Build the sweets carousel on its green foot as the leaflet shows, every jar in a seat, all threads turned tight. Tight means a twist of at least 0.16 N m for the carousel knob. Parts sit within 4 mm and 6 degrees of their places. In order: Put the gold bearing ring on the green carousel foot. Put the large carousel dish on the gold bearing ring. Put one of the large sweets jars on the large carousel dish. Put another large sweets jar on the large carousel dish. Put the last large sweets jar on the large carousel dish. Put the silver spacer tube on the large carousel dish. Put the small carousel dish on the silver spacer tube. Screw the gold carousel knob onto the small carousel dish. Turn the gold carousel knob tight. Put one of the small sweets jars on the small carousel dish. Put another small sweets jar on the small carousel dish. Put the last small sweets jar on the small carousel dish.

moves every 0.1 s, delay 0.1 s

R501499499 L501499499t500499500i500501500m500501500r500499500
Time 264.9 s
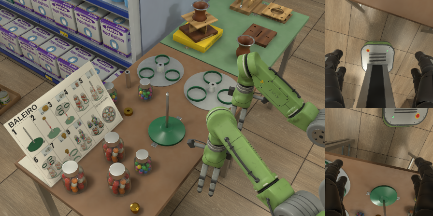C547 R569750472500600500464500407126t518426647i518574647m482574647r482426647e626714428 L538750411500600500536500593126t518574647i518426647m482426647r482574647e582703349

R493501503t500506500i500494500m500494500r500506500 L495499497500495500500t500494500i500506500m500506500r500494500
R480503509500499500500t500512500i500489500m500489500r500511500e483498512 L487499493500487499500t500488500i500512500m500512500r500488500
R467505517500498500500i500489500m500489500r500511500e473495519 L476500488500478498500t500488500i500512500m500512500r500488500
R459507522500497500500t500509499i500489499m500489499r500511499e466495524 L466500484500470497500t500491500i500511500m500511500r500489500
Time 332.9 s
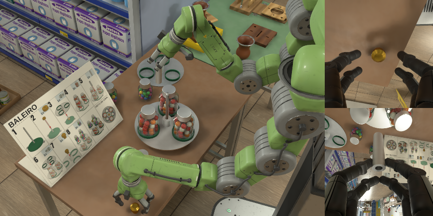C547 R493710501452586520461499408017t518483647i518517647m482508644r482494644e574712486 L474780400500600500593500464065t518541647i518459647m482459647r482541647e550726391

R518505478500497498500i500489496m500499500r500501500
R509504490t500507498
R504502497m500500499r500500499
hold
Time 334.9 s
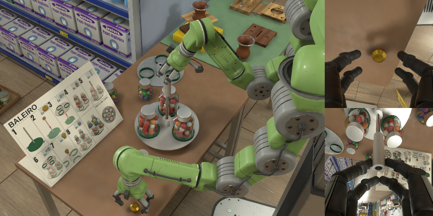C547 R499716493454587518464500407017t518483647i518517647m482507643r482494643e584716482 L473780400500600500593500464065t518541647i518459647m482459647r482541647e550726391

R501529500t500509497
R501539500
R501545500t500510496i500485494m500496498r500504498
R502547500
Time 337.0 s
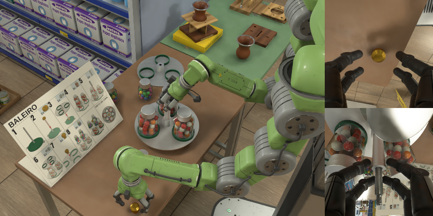C547 R500751493450584519464500407031t518476647i518523647m482515644r482486644e602728482 L474780400500600500594500465060t518538646i518462646m482462646r482538647e550726391

R511482497t500483500i500518500m500524502r500476502
R510482497500502500500t500483499i500518499m500521500r500478500
R504484501500506500500t500489500i500512500
R490486514500511500500
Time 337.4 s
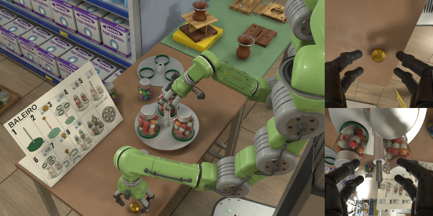C547 R503745492450584521462500408071t518456647i518543647m482541647r482459647e603728482 L474780400500600500594500465060t518538646i518462646m482462646r482538647e550726391

R477487528500515500500t500499500i500502500m500504500
R471490543500516500500
R472493553500515500500
R482500560501512501500
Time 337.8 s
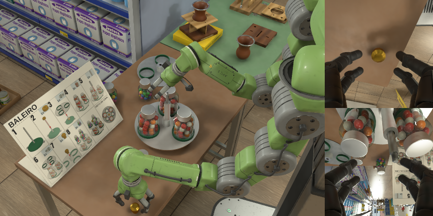C547 R493740506455584530443499418078t518453647i518547647m482547647r482453646e591726483 L474780400500600500594500465060t518538646i518462646m482462646r482538647e550726391

R493508563502508502500
R502517563502506502500
R506523562502506502500
R506527561502506502500
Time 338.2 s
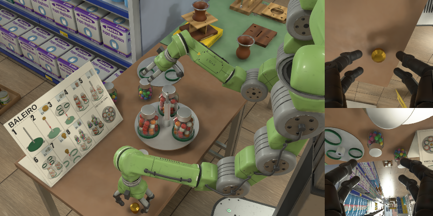C547 R490745533458583537434500425078t518453647i518547647m482547647r482453646e584725488 L474780400500600500594500465060t518538646i518462646m482462646r482538647e550726391

R505530560502506502500
R505531559501507501500
R505532558501508501500
R504533558501509501500
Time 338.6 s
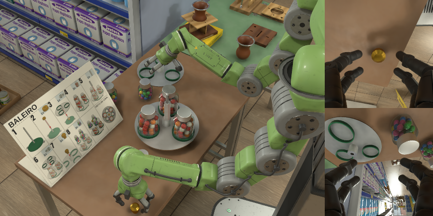C547 R492758559461582542427500432078t518453647i518547647m482547647r482453646e582725495 L474780400500600500594500465060t518538646i518462646m482462646r482538647e550726391

R504533557501509501500
R504532555501510501500
R503530551501510501500
R502523538501510501500
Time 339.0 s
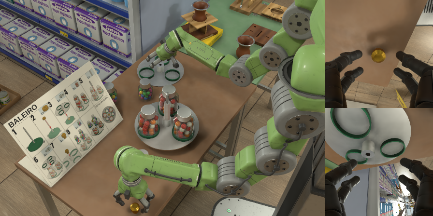C547 R493772584467582547418499443078t518453647i518547647m482547647r482453646e576722505 L474780400500600500594500465060t518538646i518462646m482462646r482538647e550726391

R502515524501509500500
R502507510501505500500
hold
L501499499
